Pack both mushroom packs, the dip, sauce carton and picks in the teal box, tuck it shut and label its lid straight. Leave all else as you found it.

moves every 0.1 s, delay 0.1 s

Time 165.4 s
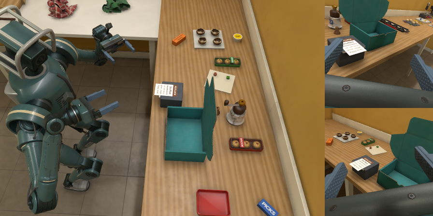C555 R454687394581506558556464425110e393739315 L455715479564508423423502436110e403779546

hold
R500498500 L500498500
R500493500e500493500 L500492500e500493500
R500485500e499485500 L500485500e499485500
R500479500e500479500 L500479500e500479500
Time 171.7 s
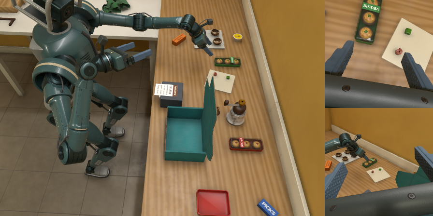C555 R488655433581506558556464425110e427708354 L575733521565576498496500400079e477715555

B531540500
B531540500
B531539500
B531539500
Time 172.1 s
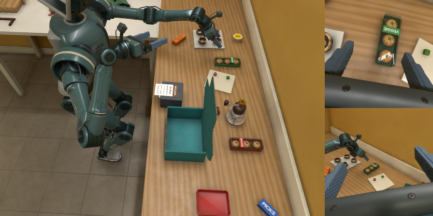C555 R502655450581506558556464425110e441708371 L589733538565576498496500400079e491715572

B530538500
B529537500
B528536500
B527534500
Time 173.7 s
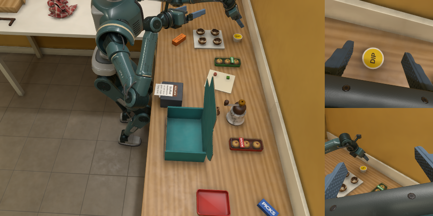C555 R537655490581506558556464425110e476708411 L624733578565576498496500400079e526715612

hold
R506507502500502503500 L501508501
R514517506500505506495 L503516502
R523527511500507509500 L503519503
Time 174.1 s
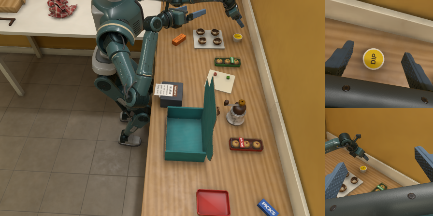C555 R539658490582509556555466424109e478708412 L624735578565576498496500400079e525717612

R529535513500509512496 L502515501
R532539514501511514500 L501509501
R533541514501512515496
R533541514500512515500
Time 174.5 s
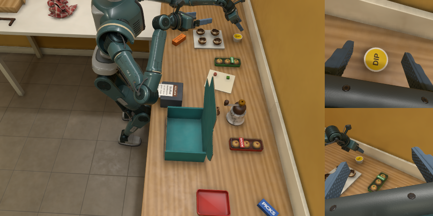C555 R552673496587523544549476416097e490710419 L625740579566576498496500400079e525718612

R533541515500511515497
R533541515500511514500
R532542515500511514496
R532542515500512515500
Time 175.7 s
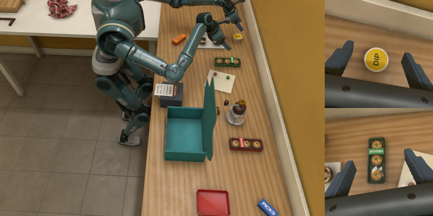C555 R594726515564577504508499400076e519717461 L625740579565576498496500400079e525718612

R526534513501509512500
R520525510501507509500
R513516507501505506500
R506507503
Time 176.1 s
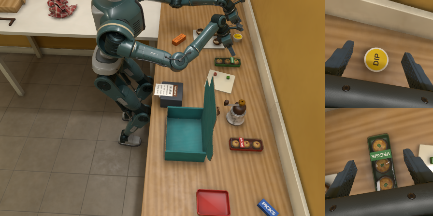C555 R604740520550586497494500400076e522714475 L625740579565576498496500400079e525718612

hold
hold
R500500500500500500500
hold
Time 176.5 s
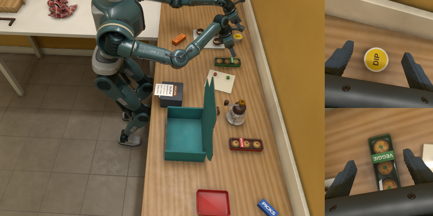C555 R604740521550587497494500400076e522714475 L625740579565576498496500400079e525718612

R500501500 L500501500
R500508500 L501509499
R500517499500500500496 L502519498500500500496
R500525498 L502529497
R499528497500499500496 L503532496
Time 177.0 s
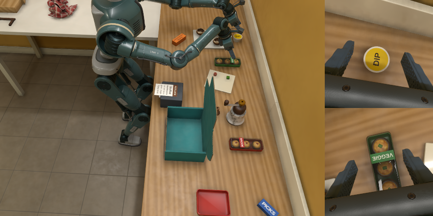C555 R604747520550587497494500400072e521717475 L626748578565576498496500400075e524721611

R500527498500499500496 L503532497500500500496e498506498
R502525499500500500496 L503527499e498504499
R502521501500500500496 L502522501500500500496e498504499
R501516501500500500496 L501518500500500500500
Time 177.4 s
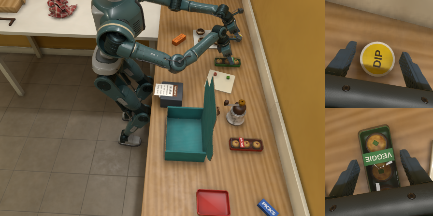C555 R605757520550587497495500400064e520722475 L627760578565576497496500400067e523723610

R501508500500500500496 L501510500500500500496
R500503500500500500496
R500500500500500500496 L500499500500500500496
R500500500500500500496
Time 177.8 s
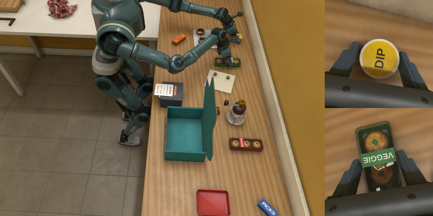C555 R605760520550587497495500400054e519723475 L627762578565576497496500400059e523724609

R500500499500500500496 L500499500500500500496
R500500500500500500496
L500500500500500500496
R500500500500500500496
hold
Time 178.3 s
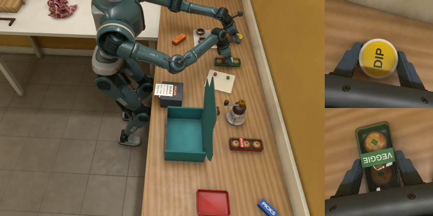C555 R605760520550587497495500400051e519723475 L627762578565576497496500400055e523724609

R500500500500500500506 L500500500500500500496
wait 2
R500490500 L500490500
R500478500 L500479500
R500465500 L500466500
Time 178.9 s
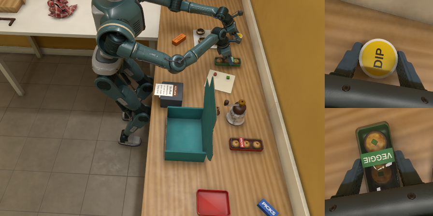C555 R605755520550587497495500400051e520721475 L627758578565576497496500400055e524722610

R499458499 L499460500
R497455497 L499456500
R492458493 L499458500
R480468484e498498480 L500467499
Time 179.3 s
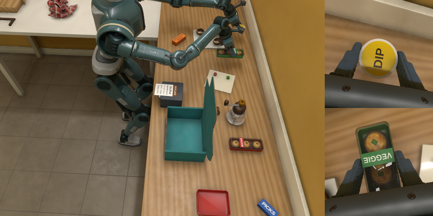C555 R603737518550587497495500400051e522713472 L627740578565576498496500400055e526715611

R469479474e492507466 L500479499
R462490467e487506453 L500490499
R459496465e483504450 L500496500
R457501465
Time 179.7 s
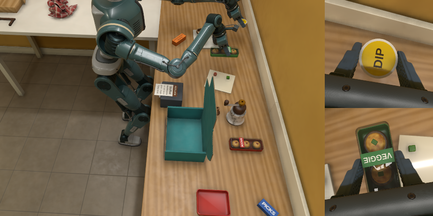C555 R588731506551586497495500400051e517715455 L627735577565576498496500400055e527712611

R457501465
R457501464e474503457 L500500500
R457500464e470496454
R457500464e467496457
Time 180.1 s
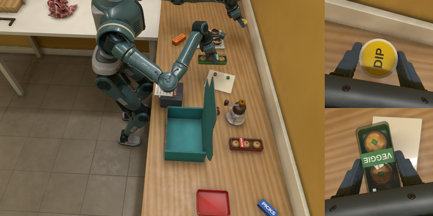C555 R570731491551586497495500400051e506717436 L627735578565576498496500400055e527712611

R457500465e463497459
R457500465
R457500464
R458500463
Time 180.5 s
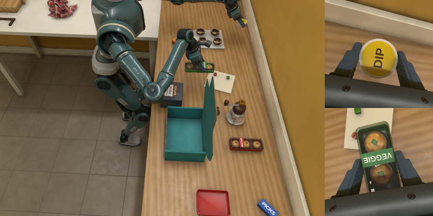C555 R552731476551586497495500400051e488715419 L627735578565576498496500400055e527712611

R460500462
R462500459
R464500457501500501500
R468499456
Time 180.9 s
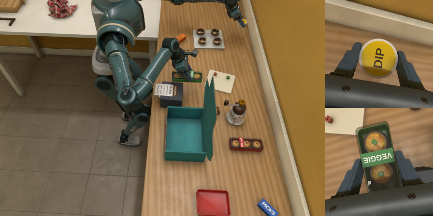C555 R535731458550586498495500400051e459702405 L627735578565576498496500400055e527712611

R472498456
R476498453
R478498449
R482497446
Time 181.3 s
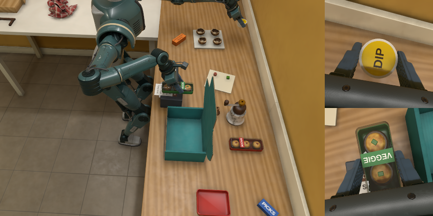C555 R523730436550587498495500400051e429675409 L627735578565576498496500400055e527712611

R485497446
R488498446
R489498446
R489498446499500500500e487505504
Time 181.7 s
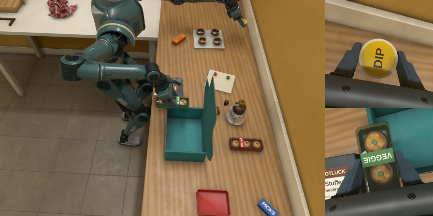C555 R518729413550587498495501400051e417669415 L627735578565576498496500400055e527712611

R489498446
R490499449
R491499453
R493499465
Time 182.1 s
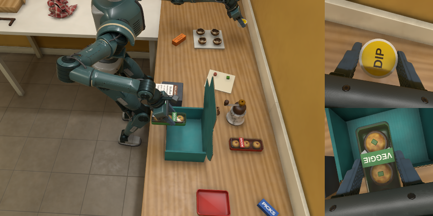C555 R513729391550587498495500400051e415672415 L627735578565576498496500400055e527712611

R495499477
R498499488
R499500496
hold
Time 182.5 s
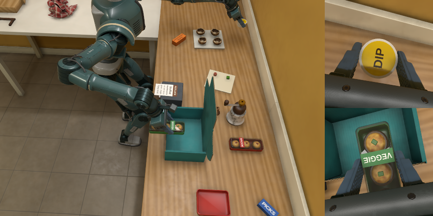C555 R512729387550587497495500400051e415673415 L627735578565576498496500400055e527712611

hold
R510502499
R522505497
R536508495
R543511493
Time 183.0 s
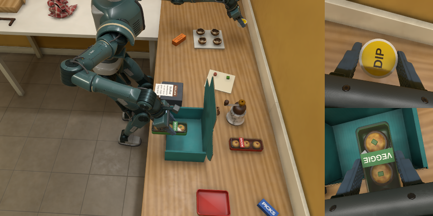C555 R521731386550587498495500400051e423676411 L627735578565576498496500400055e527712611

R539518494
R529525496
R515531498
R504535499
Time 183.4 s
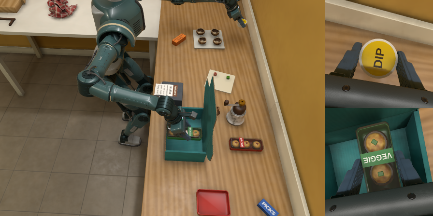C555 R534739384550587498495500400051e435683406 L627735578565576498496500400055e527712611

R499537500
R499535500
R500527500
R499518500
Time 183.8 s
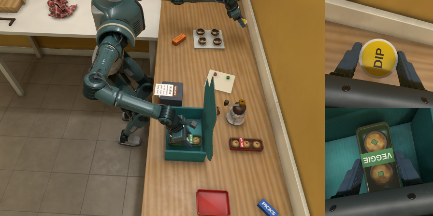C555 R534756384550587498495500400051e438685405 L627735578565576498496500400055e527712611

R499513500
R500510501
R500506501
R499505501
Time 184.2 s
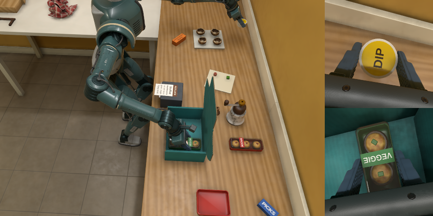C555 R534759384551586497495500400051e439686405 L627735578565576498496500400055e527712611

hold
hold
R500500500500500500500
hold
hold
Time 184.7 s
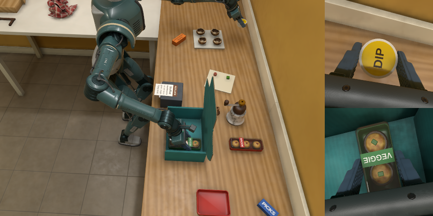C555 R534759384551586497495500400051e438686405 L627735578565576498496500400055e527712611

R500500500
R500501500500500500514
hold
hold
hold
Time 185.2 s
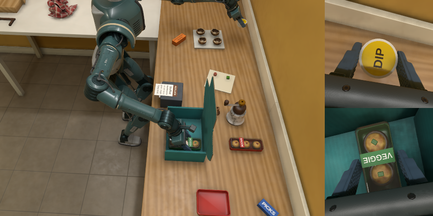C555 R534759384551586497495500400065e438686405 L627735578565576498496500400055e527712611

hold
hold
R499491501501500501500
R497481502
R496467501
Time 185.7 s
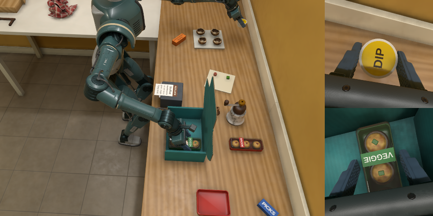C555 R534755384550587498495500400065e437685405 L627735578565576498496500400055e527712611

R495457500
R494451500500500499500
R492453499499502498500
R487466494497507495500
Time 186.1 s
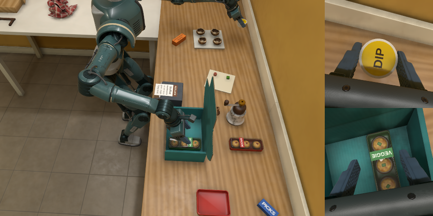C555 R531736384551586496493500400065e431679407 L627735578565576498496500400055e527712611

R482480490496512491503
R479489488496514489500
R478492487495515488500e472482516
R478493486495515488500e475483516
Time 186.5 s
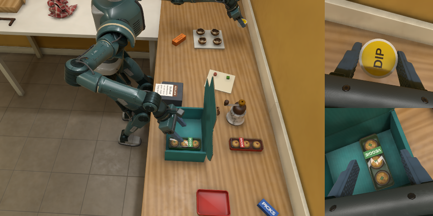C555 R521729378562575477471495404068e419670414 L627735578565576498496500400055e527712611

R478493487495515488503e480481517
R478493487495515489500e483481517
R478493488495515489500e480494514
R477492488495514489500e472515510
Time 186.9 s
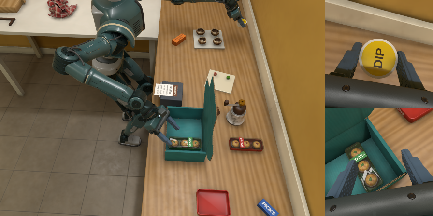C555 R513726374566563460452494412071e411664420 L627735578565576498496500400055e527712611

R477492487495514489503e467532508
R478493487495514489500e469538508
R481493488496513490500
R486495491497510492500
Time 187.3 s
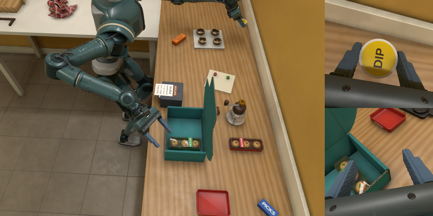C555 R502723368565548441434499425074e398678424 L627735578565576498496500400055e527712611

R490497495498507495500
R495498498
hold
R500500499499500500500
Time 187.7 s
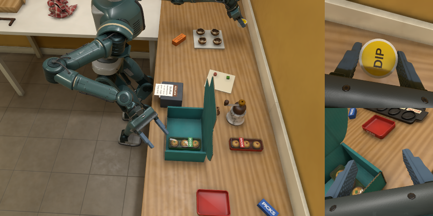C555 R500722367564545438431500428074e395683425 L627735578565576498496500400055e527712611

hold
R500500500500500500500
hold
hold
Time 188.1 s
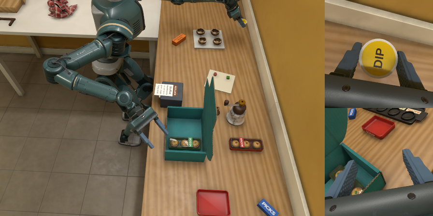C555 R500722367564545438431500428074e395684425 L627735578565576498496500400055e527712611

hold
B499499501
B498497502
B497495504
B496493505
B495492507
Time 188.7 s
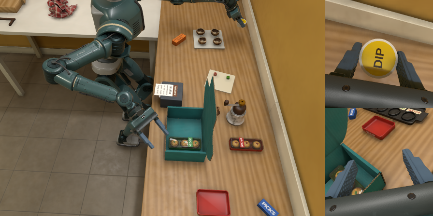C555 R501722366565545438431500427074e395684423 L625735578565576498497500400055e525712610

B494490509
B493488510
B492485511
B491484513
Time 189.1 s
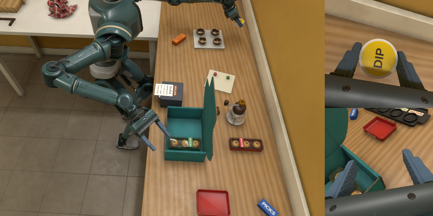C555 R503722363567545440433500425074e395684417 L621735578565576500500500400055e520712607

B490482515
B488480516
B487478517
B487477518
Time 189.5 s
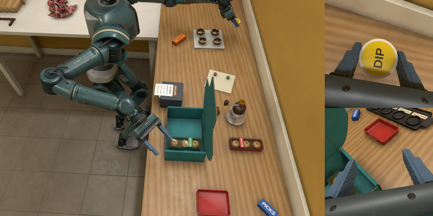C555 R506722358569545444437500422074e396684407 L614735579565576503505500400055e511712603

B486476520
B485474522
R500500500 B484472523
B483470523
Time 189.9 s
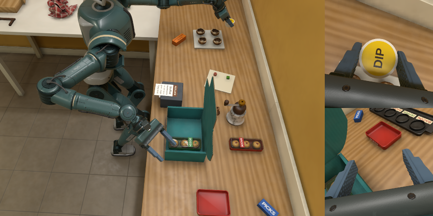C555 R510722353572545447441500419074e398684394 L605735579565576507511500401055e500712597

B483469524
B482468526
B481467527
B480466528
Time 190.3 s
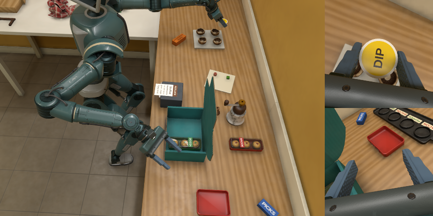C555 R516722346576545453448500415074e401684377 L594735578564576512518500402055e487712588

B480464528
B480463529
B479462530
B478462531
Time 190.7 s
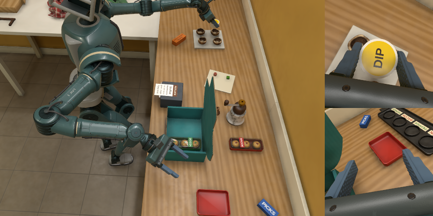C555 R523722338580545460455500411074e406684359 L581735576563576517526500404055e474712576

B478461532
B478460532
B478459532
B477459533
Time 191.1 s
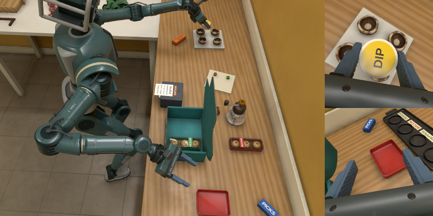C555 R533722329584545469465500406074e414684340 L565735572561576524537500407055e460712563

B477459533
B477459533
B477458533
B476458534
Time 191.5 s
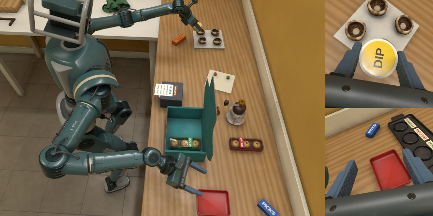C555 R543722322586545477475500403074e423684321 L551735567558576530546500411055e447712547

B476458534
B477458534
B477458533
B477459533
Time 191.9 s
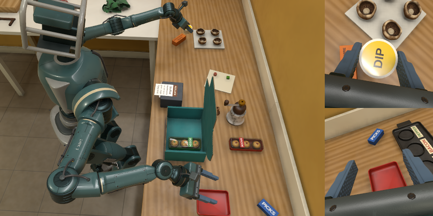C555 R553722317588545485483500401074e435684303 L538735562555576535553500415055e436712530

B477459533
B477459533
B478460532
B478461531
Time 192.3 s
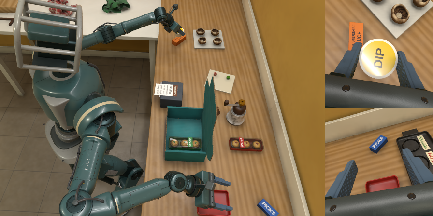C555 R565722311589545495494500400074e448684286 L524735553551576541562500422055e426712513

B478461531
B479462531
B479463530
B480464529
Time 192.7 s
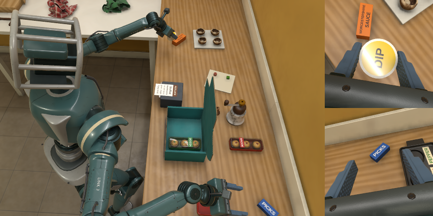C555 R575722308589545502502500400074e461684272 L514734546548576545569500427055e419712496

B480465528
B481466527
B482467526
B482469525
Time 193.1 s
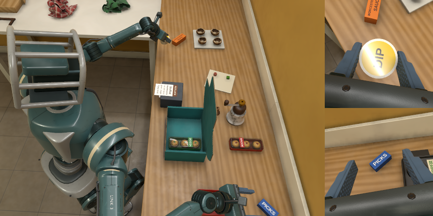C555 R585722306589545509511500401074e475684261 L504735537544576549574500433055e414712480

B483470524
B484472523
B485473522
B485475520
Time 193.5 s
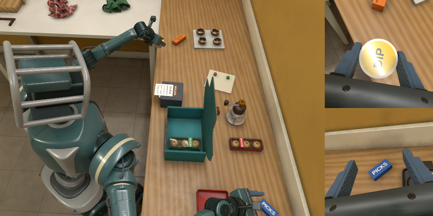C555 R594722304588545516518500402074e486684252 L497735530540576552579500439055e411712466

B486476519
B487478518
B488479517
B489481515
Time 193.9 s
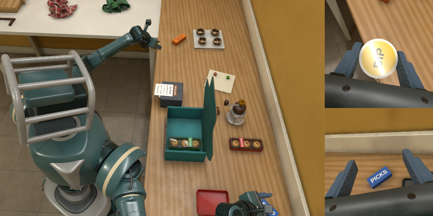C555 R601722303587545521524500403074e496684245 L490735522537576554583500444055e409712455

B490483513
B492485512
B493487511
B493489509
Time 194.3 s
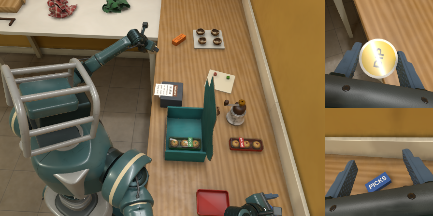C555 R605722303586545524527500404074e503684241 L487735518535576555585500447055e408712448

B494491507
B496493506
B497495505
B498496503
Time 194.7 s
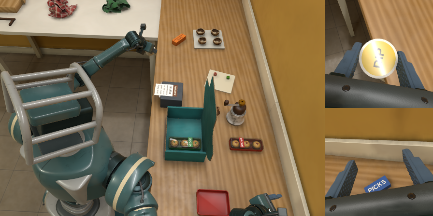C555 R608722303586545526529500404074e507684239 L485735516534576556586500448055e408712444

hold
hold
hold
hold
